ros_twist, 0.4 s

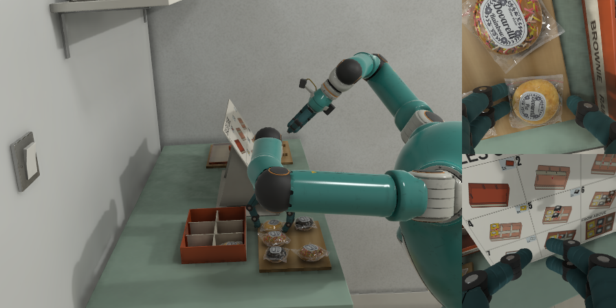R 462 -190 230, 71 -3 -71, -5 -100 -1, 15, tips 0 -16 145, 12 16 147, -12 15 147. L 480 59 27, 1 -1 -100, 100 -5 1, 63, tips 0 40 146, 12 -40 146, -12 -40 147. Base. Camera 142 1418 671, 29 -91 -30, -96 -29 -6

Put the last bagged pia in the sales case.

right_twist: {linear: {x: 0.000, y: 0.000, z: 0.000}, angular: {x: 0.00, y: 0.00, z: 0.00}}
right_gripper: {position: 0.015}
right_thumb: {thumb_x: 0.000, thumb_y: 0.000, thumb_z: 0.000}
right_index: {index_x: 0.000, index_y: 0.000, index_z: 0.000}
right_middle: {middle_x: 0.000, middle_y: 0.000, middle_z: 0.000}
left_twist: {linear: {x: -0.009, y: 0.000, z: 0.000}, angular: {x: 0.00, y: 0.00, z: 0.00}}
left_gripper: {position: 0.058}
left_thumb: {thumb_x: 0.000, thumb_y: -0.008, thumb_z: 0.000}
left_index: {index_x: 0.000, index_y: 0.006, index_z: 0.000}
left_middle: {middle_x: 0.000, middle_y: 0.004, middle_z: 0.000}
cmd_vel: {linear: {x: 0.000, y: 0.000}, angular: {z: 0.000}}
